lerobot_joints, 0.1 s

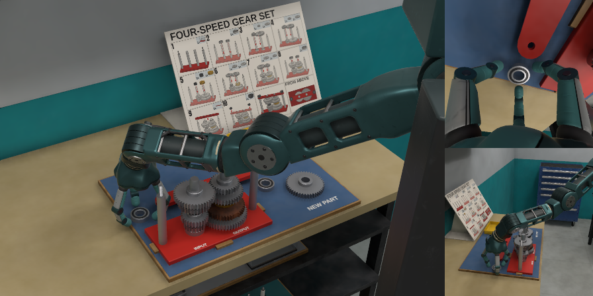R joints -69 48 34 -35 -59 -119, 335 520 27, 0 0 -100, -94 -35 0, 57, tips 0 -40 153, 31 18 152, -31 18 152. Torso joints 758. Base. Camera -778 336 989, 82 0 -58, 2 -100 2
{"j1.pos": -69.3, "j2.pos": 47.7, "j3.pos": 34.4, "j4.pos": -34.9, "j5.pos": -58.6, "j6.pos": -118.8, "grip.pos": 39, "thumb_x.pos": 0.0, "thumb_y.pos": -39.6, "thumb_z.pos": 152.5, "index_x.pos": 30.6, "index_y.pos": 17.7, "index_z.pos": 151.9, "middle_x.pos": -31.2, "middle_y.pos": 18.0, "middle_z.pos": 152.3, "t1.pos": 757.6, "forward.pos": 0.0, "left.pos": 0.0, "turn_left.pos": 0.0}

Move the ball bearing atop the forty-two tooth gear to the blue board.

{"j1.pos": -69.2, "j2.pos": 45.5, "j3.pos": 43.8, "j4.pos": -32.7, "j5.pos": -64.4, "j6.pos": -123.3, "grip.pos": 17, "thumb_x.pos": 0.0, "thumb_y.pos": -23.1, "thumb_z.pos": 147.9, "index_x.pos": 12.7, "index_y.pos": 7.4, "index_z.pos": 145.3, "middle_x.pos": -13.8, "middle_y.pos": 7.8, "middle_z.pos": 145.7, "t1.pos": 757.6, "forward.pos": 0.1, "left.pos": 0.0, "turn_left.pos": 0.0}
